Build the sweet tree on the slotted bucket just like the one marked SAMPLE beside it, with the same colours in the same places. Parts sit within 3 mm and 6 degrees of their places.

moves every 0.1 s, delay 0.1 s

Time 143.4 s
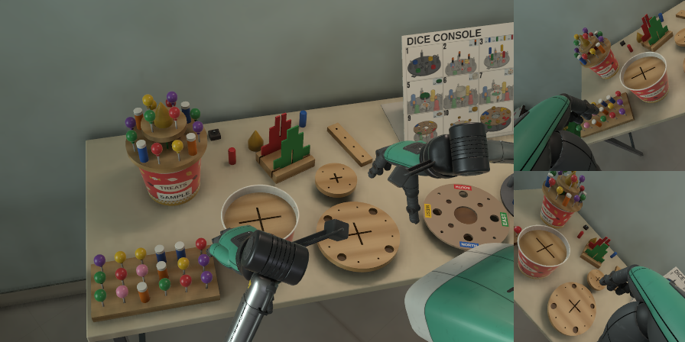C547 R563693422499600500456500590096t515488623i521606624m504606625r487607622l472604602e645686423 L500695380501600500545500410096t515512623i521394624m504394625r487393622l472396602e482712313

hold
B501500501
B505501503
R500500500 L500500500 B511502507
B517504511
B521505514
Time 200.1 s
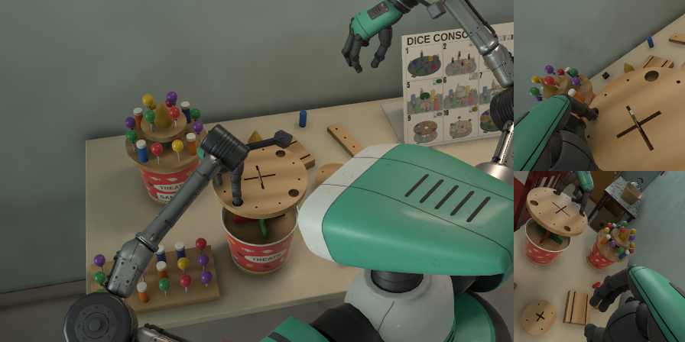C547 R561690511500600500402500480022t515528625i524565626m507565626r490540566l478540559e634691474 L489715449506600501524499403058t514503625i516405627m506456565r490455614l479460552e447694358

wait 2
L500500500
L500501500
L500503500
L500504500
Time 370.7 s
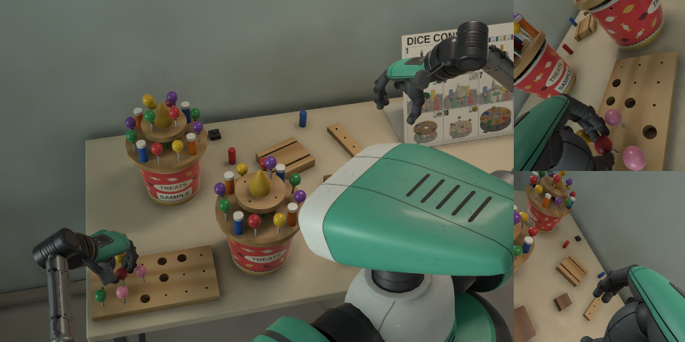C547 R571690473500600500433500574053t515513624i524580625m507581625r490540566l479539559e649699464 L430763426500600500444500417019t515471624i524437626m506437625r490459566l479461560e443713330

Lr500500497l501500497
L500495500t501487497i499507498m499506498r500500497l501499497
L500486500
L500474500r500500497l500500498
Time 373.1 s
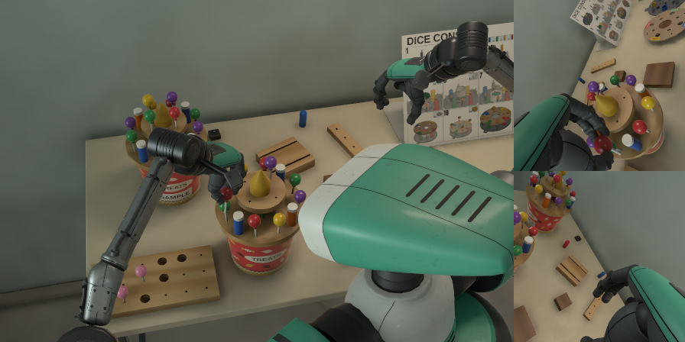C547 R571690473500600500433500574053t515513624i524580625m507581625r490540566l479539559e649699465 L493706436499600500444499417017t515470624i524438625m506438625r490457556l478458551e446687349

L546492525
L537497519
L524503513
L512507507
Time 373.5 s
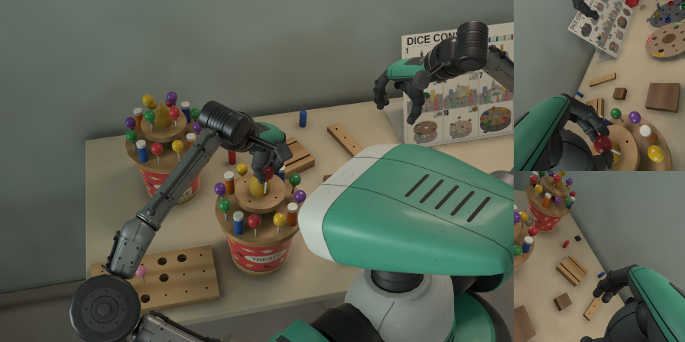C547 R572690473500600500433500574053t515513624i524580625m507581625r490540566l479539559e649699465 L510704446500600499444499417017t515470624i524438625m506438625r490457556l478458551e451682361

Lt500488496m501505498
hold
hold
hold
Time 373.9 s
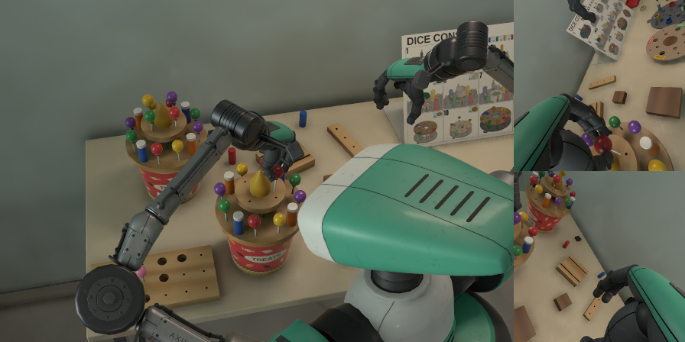C547 R571690473500600500433500574053t515513624i524580625m507581625r490540566l479539559e649699465 L511705447500600500444500417018t515470624i524438625m507438625r490457556l478458551e451682362

L500500499
L500502498500500498500
L499504498500500497500
L499505497500500496500
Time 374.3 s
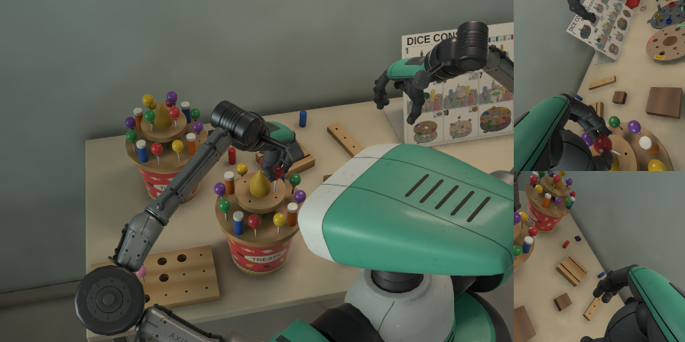C547 R571690473500600500433500574053t515513624i524580625m507581625r490540566l479539559e649699465 L511706446502600500444501417018t515470624i524438625m507437625r490457556l478458551e451684361

L499505497500500495500
L499505498500500496500
L500505500
L500505502500500499500
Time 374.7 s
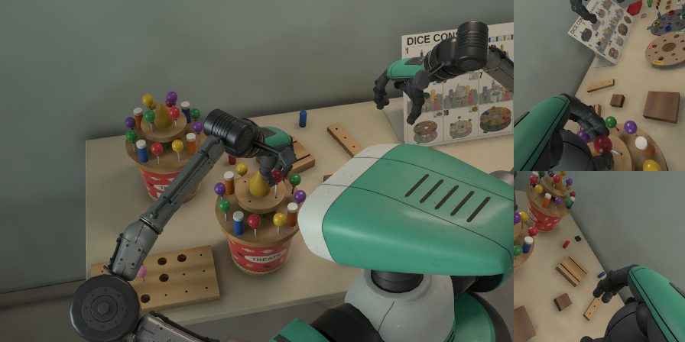C547 R571690473500600500433500574053t515513624i524580625m507581625r490540566l479539559e649699465 L511708446507600500444504417018t515470624i524438625m507437625r490457556l478458551e449686360

L500505502
L500505501
L500505500t502487496
L500506499
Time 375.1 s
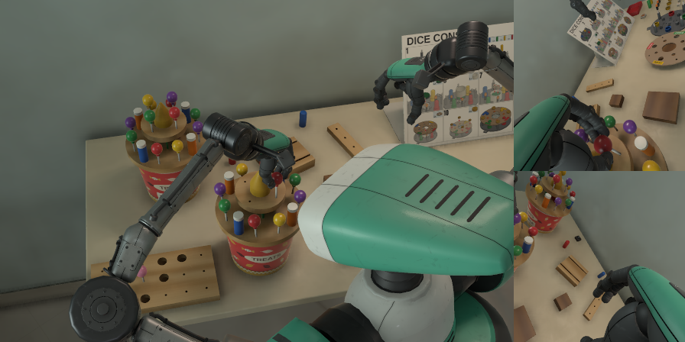C547 R571690473500600500433500574053t515513624i524580625m507581625r490540566l479539559e649699465 L511710446508600500444504417018t515470624i524438625m507437625r490457556l478458551e449687360

L500506499
hold
hold
hold
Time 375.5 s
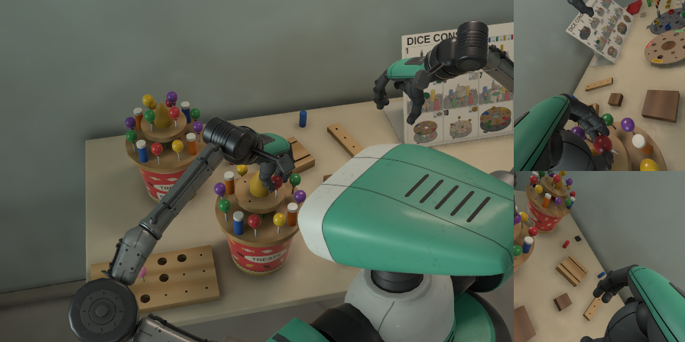C547 R571690473500600500433500574053t515513624i524580625m507581625r490540566l479539559e649699465 L511712446508600500444504417017t515470624i524438625m507437625r490457556l478458551e449688360

hold
L500500499
Lt501493498i499504499m500503499
Lt500501500i500501500m500501500
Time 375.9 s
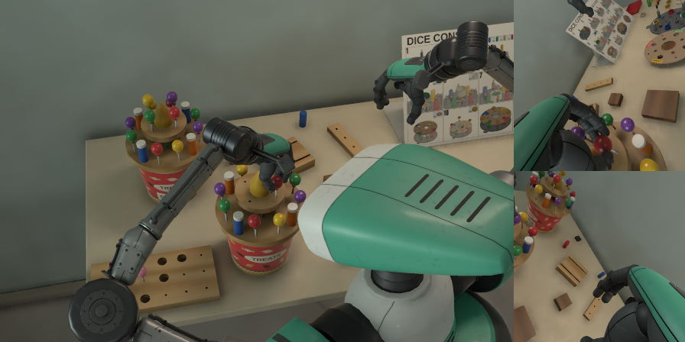C547 R571690473500600500433500574053t515513624i524580625m507581625r490540566l479539559e649699465 L511712446508600500444504417018t515470624i524438625m507437625r490457556l478458551e449688360

Li500499500m500499500
Lt500501500i500498500m500498500
Lt500501500i500497500m500497500
Lt500502500i500497500m500497500
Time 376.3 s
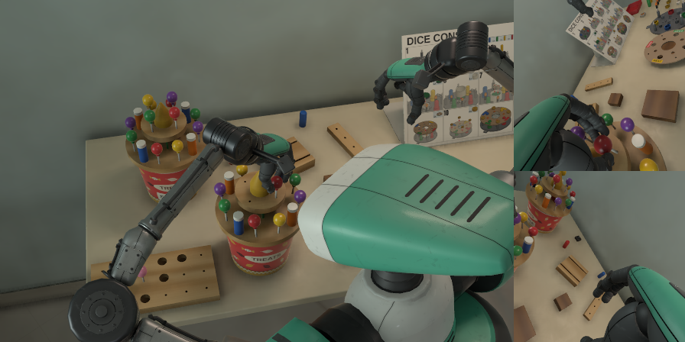C547 R571690473500600500433500574053t515513624i524580625m507581625r490540566l479539559e649699465 L511712446508600500444504417022t515472624i524435625m507435625r490457556l478458551e449688360

Lt500505500i500494500m500494500r500500503l500502503
Lr500501504l500501503
Lr500502507l500501503
Ll501502504
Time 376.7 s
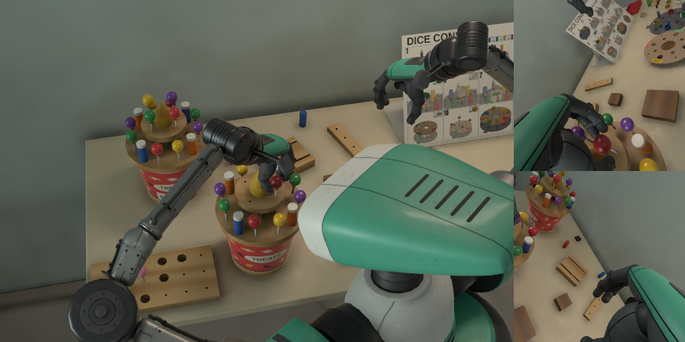C547 R571690473500600500433500574053t515513624i524580625m507581625r490540566l479539559e649699465 L511712446508600500444504417032t515477624i524430625m507429625r490459560l478459554e449688360

Lr500500504
Lr500500502l501501503
L500494500r500500502
L500484500l500500502e503492502
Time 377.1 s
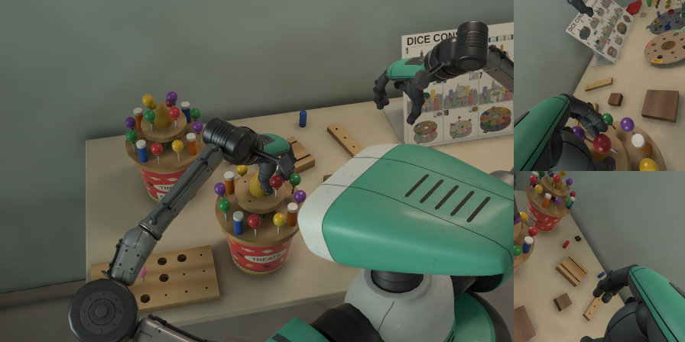C547 R571690473500600500433500574053t515513624i524580625m507581625r490540566l479539559e649699465 L511712446508600500444504417033t515477624i524430625m507429625r490459565l479461558e449688360

L500471500r500500501e506486503
L499459500500501501500e508482505
L490465499e505488502
L473486497500502501500l501500501e497501492
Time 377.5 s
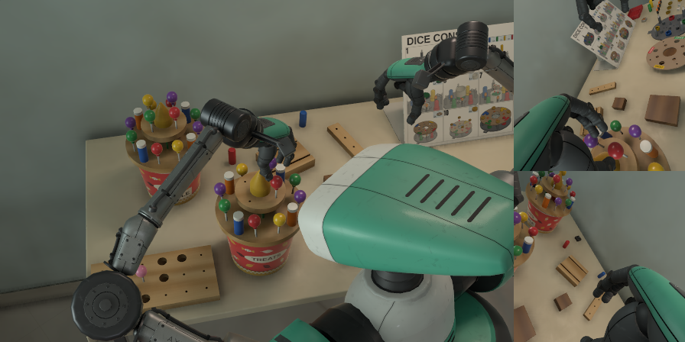C547 R572690473500600500433500574053t515513624i524580625m507581625r490540566l479539559e649699464 L510698446507600500443504418033t515477624i524430625m507429625r490459566l478461559e451682361

L458511496500501501500e490513483
L452525495500501501500
L453531495500501501500
L455533495500502501500
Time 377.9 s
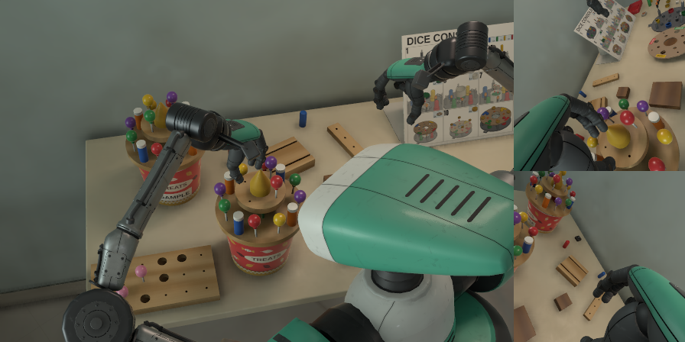C547 R571690473500600500433500574053t515513624i524580625m507581625r490540566l479539559e649699465 L492706444506600500442503419033t515477624i524430625m507429625r490459566l479461560e447689353

L456533496
L455532496500501502500
L455533496500501502500e495516483
L455533495e496514484
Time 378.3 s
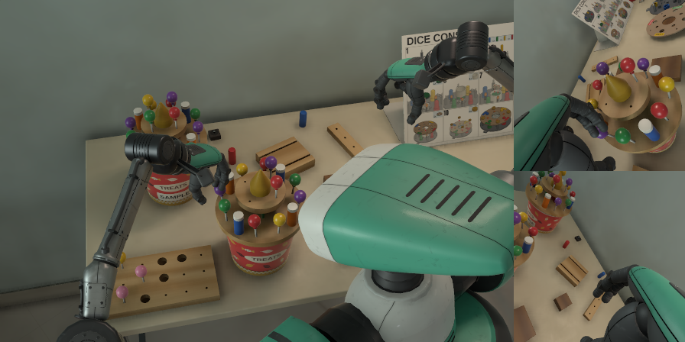C547 R571690473500600500433500574053t515513624i524580625m507581625r490540566l479539559e649699465 L474719442504600500440502420033t515477624i524430625m507429625r490459566l479461560e444698346

L455533495500501501500e497515488
L455532496500501501500e498514491
L455532496500501502500e499512493
L455533495500501502500
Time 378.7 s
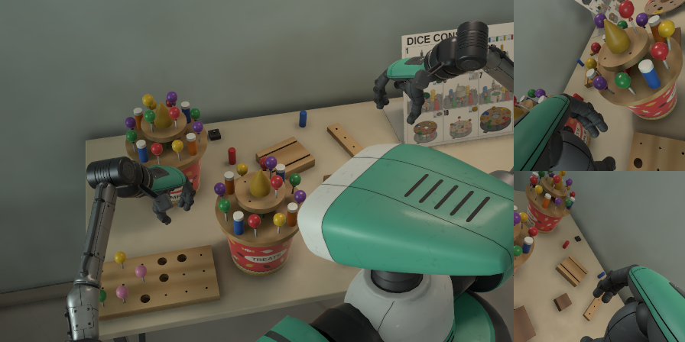C547 R571690473500600500433500574053t515513624i524580625m507581625r490540566l479539559e649699465 L456733440503600500439502421033t515477624i524430625m507429625r490459566l479461560e443703342

L455533495
L456533496500501501500
L459530496500502501500
L463526497
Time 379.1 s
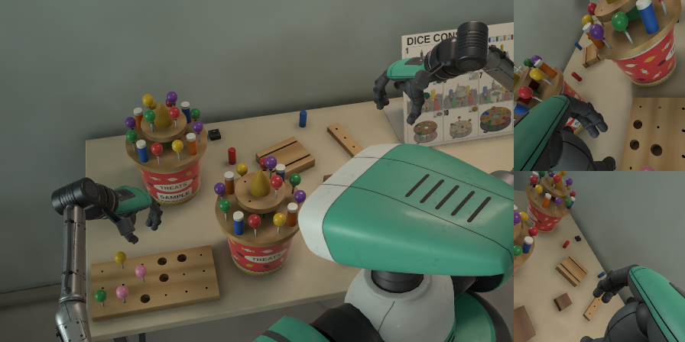C547 R571690473500600500433500574053t515513624i524580625m507581625r490540566l479539559e649699465 L439746438502600500438501422033t515477624i524430625m507429625r490459566l479461560e443709342

L469522497500501502500
L475518498
L483513498
L491506499
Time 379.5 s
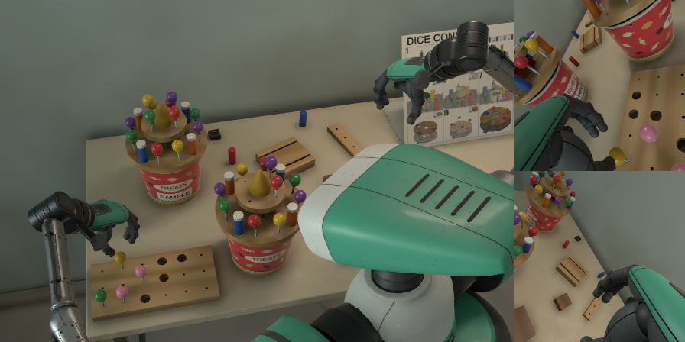C547 R571690473500600500433500574053t515513624i524580625m507581625r490540566l479539559e649699465 L428754437500600500437500422033t515477624i524430625m507429625r490459566l479461560e443712345

hold
hold
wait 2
L500509499e500500498
L501518499e500503497
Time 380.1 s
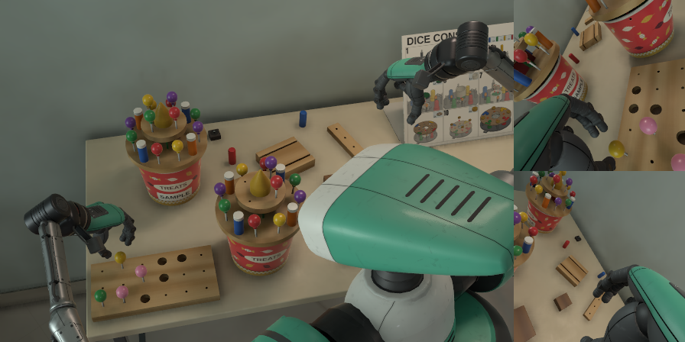C547 R571690473500600500433500574053t515513624i524580625m507581625r490540566l479539559e649699465 L427754437500600500437500422033t515477624i524430625m507429625r490459566l479461560e443712345

L501522499
L502519499
L501511499
hold
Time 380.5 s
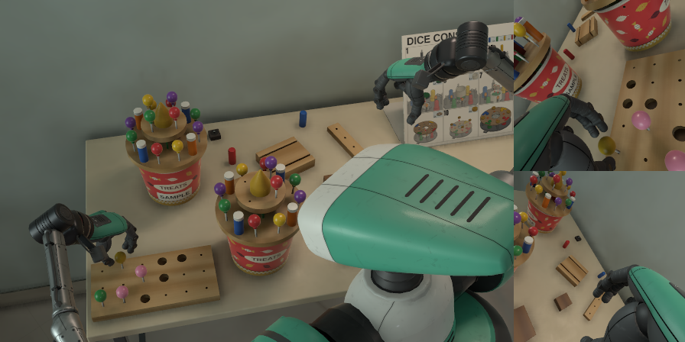C547 R571690473500600500433500574053t515513624i524580625m507581625r490540566l479539559e649699465 L428762436500600500437500422033t515477624i524430625m507429625r490459566l479461560e443714344

L500500500
hold
hold
Lt500496500i500505500m499504500
Lt500491500
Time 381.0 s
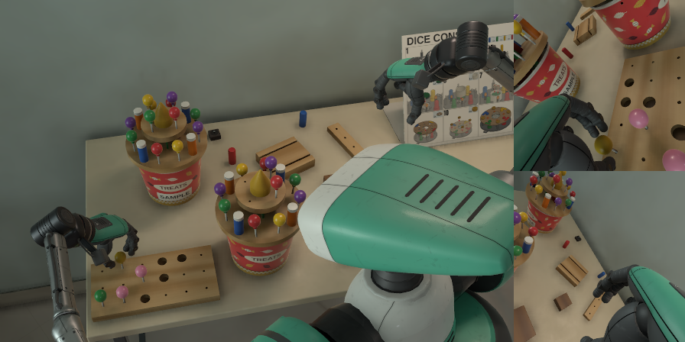C547 R571690473500600500433500574053t515513624i524580625m507581625r490540566l479539559e649699465 L428763436500600500437500422033t515477624i524430625m507429625r490459566l479461560e443714344

Lt500497500i500505500m500504500
Lt500497500i500505500m500504500
Lt500498500m500504500
Lm500504500
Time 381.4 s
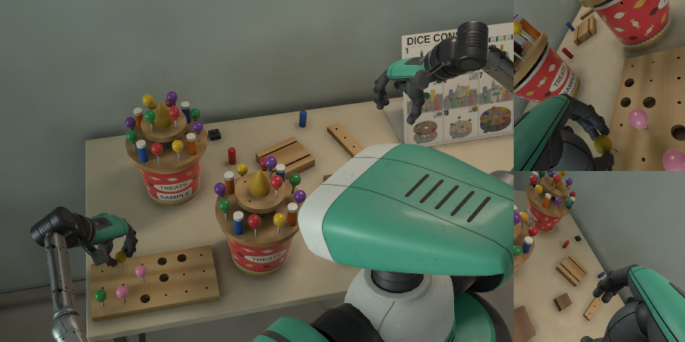C547 R571690473500600500433500574053t515513624i524580625m507581625r490540566l479539559e649699465 L428763436500600500437500422021t515472624i524437626m506436625r490459566l479461560e443714344

Lt500499500m500499500
Lt501495499i499504499m500501499r500500499l500499498
Lt501490497i499506498m500503498r500500497l500500497
Lt501489497m500505498l501500497
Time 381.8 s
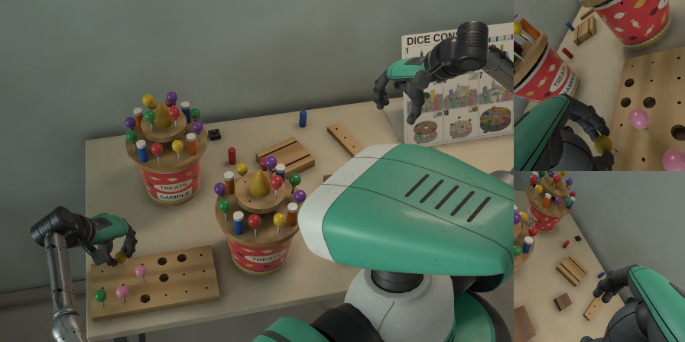C547 R571690473500600500433500574053t515513624i524580625m507581625r490540566l479539559e649699465 L428763436500600500437500422019t515470624i524437625m506436624r490459564l479461558e443714344

L500495500t501488497i499507498m500505499r500500497l501500497
L500486500m500505499r500500497
L505476500l500500498
L514470499r500500497l500500498
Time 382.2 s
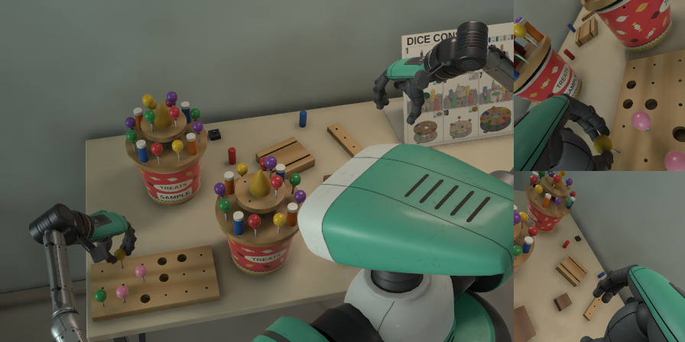C547 R571690473500600500433500574053t515513624i524580625m507581625r490540566l479539559e649699465 L428758436500600500437500422018t515470624i524438625m506437625r490460561l479461555e443713344

L525466499
L536464499t501491497i499506498r500499497l500499498e499486490
L543463499t501492498m500504499l500499498e500484489
L546463499t501491498
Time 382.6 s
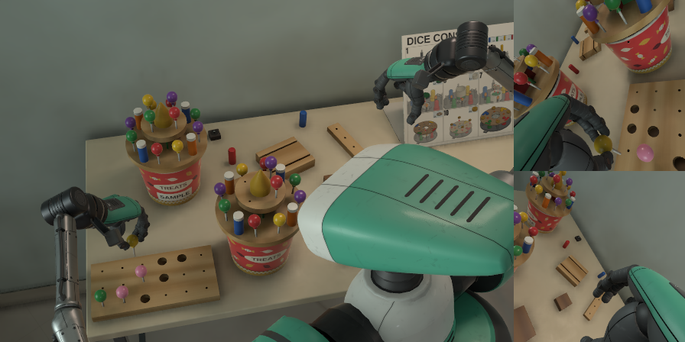C547 R571690473500600500433500574053t515513624i524580625m507581625r490540566l479539559e649699465 L441744436500600500437500422018t515470624i524438625m507437625r490459558l479460552e443708340

L546462500t501489497r500499499l500499499
L545462502t501487496i499507498m499505498
L544462506r499499499l500499499
R500500500 L543461510r499499499
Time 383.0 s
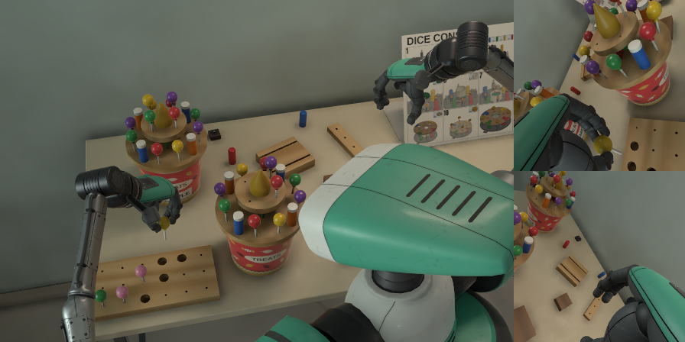C547 R571690473500600500433500574053t515513624i524580625m507581625r490540566l479539559e649699464 L459729438499600500437500422017t515470624i524438625m506437625r490458557l478459551e443702341

L543461513t502490497i499506498m500504498e504479522
L542461516t501492498e506476526
L541462519i499505499m500503499
L539463522
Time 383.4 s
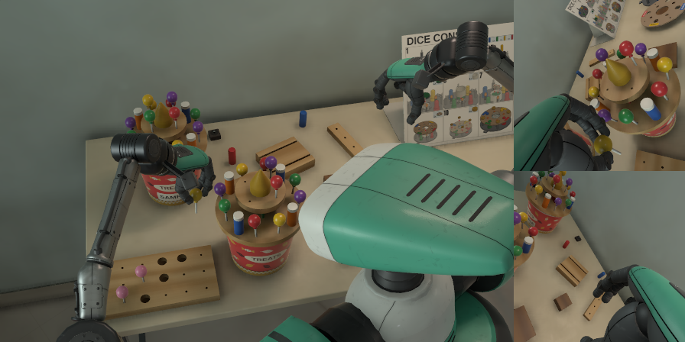C547 R571690473500600500433500574053t515513624i524580625m507581625r490540566l479539559e650699464 L476714444500600500437500422018t515470624i524438625m506437625r490457556l478458551e445694350

L538463524
L538462525
L535473523e516480530
L529491519e514486521
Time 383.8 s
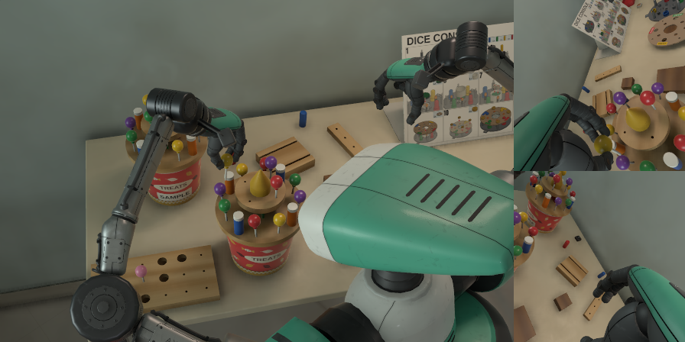C547 R571690473500600500433500574053t515513624i524580625m507581625r490540566l479539559e649699464 L491699454500600500437500422018t515470624i524438626m506437625r490457556l478458551e451685365

L518510512t502490497i499506498m500504498e505497510
L508519505t501491498e499507503
L501518501t501492498i499505498m500503499
hold
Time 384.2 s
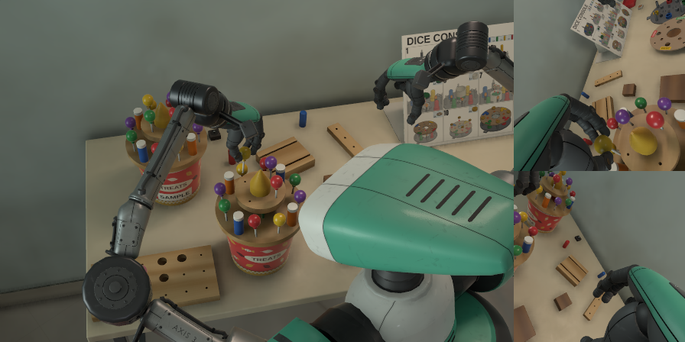C547 R571690473500600500433500574053t515513624i524580625m507581625r490540566l479539559e649699465 L496704457500600499437500422018t515470624i524438625m506438624r490457556l478458551e452685367

Lt501491498
hold
hold
L500500499
L500502499500500499500
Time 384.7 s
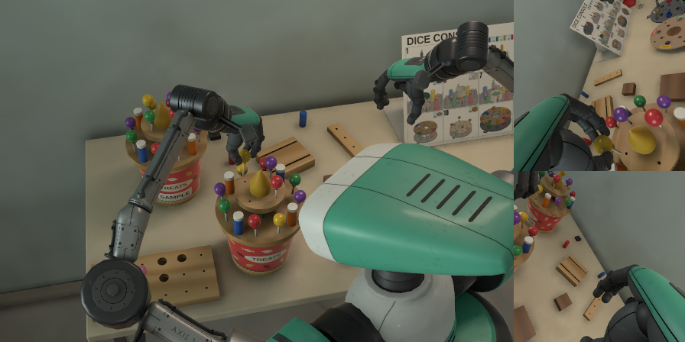C547 R571690473500600500433500574053t515513624i524580625m507581625r490540566l479539559e650699464 L496705457500600500437500422018t515470624i524438625m506437625r490457556l478458551e452687367

L500504498500500497500
L499505498499500496500
L499506498499500496500
L499506499
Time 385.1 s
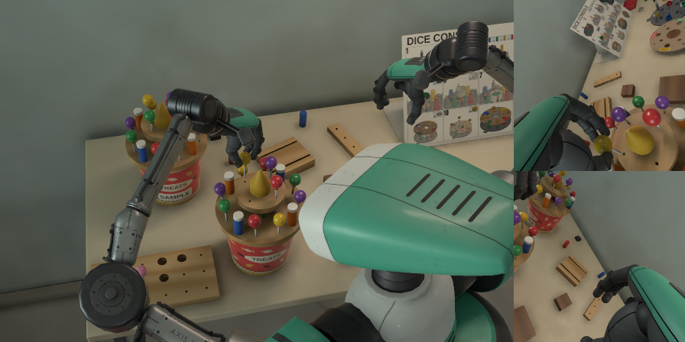C547 R571690473500600500433500574053t515513624i524580625m507581625r490540566l479539559e650699464 L495707457504600499437502422018t515470624i524438625m506437625r490457556l478458551e451689366

L500505500500500499500
L500505501
L500505502
L500506501
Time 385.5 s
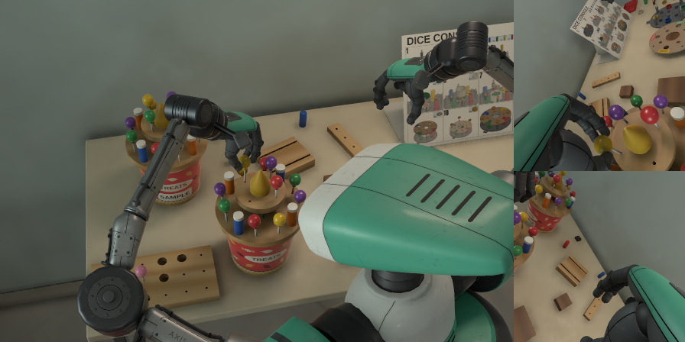C547 R571690473500600500433500574053t515513624i524580625m507581625r490540566l479539559e649699464 L495709457506600499437503422018t515470624i524438625m506437625r490457556l478458551e450690366

L500505500
L501506499
L501505499
hold
